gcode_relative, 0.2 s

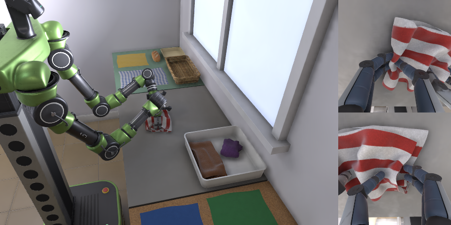R 534 112 25, 0 5 -100, -5 -100 -5, 41, tips 0 -30 147, 12 28 148, -12 28 148. L 544 231 24, 2 -11 -99, 15 -98 11, 0, tips 0 7 146, 12 -9 148, -12 -10 147. Base. Camera 346 -1033 975, 18 78 -60, 97 -23 -1

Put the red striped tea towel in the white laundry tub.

T1 G91 G1 X0.1 Y-4.2 Z-0.6 A-0.1 B0.0 C0.1 S70.5
T1 M100 (thumb) 0.0 -5.4 -0.9
T1 M100 (index) 0.0 4.2 -0.7
T1 M100 (middle) 0.0 3.9 -0.5
T2 G91 G1 X0.1 Y0.3 Z0.0
